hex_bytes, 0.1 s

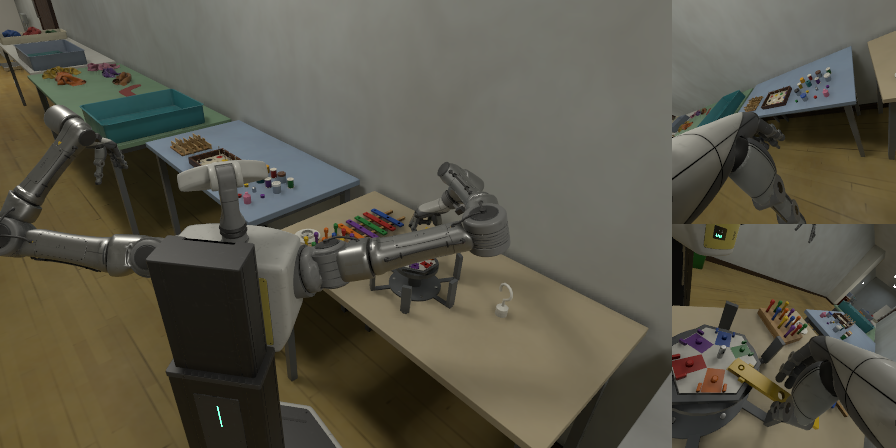R 290 829 1269, -1 100 1, -93 -1 35, 28, tips 15 29 134, 26 73 136, 7 72 135, -11 45 68. L -726 610 1325, 0 100 0, -18 0 -98, 104, tips 9 10 133, 25 -112 135, 7 -113 135, -11 -113 131. Base. Camera 952, 0 52 85, 100 1 0

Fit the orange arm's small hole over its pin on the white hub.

7E584477B7FF8017B9BA98008008008008008008008008008007F0811800800800800800800000800800800800800800800800800800800800800800800
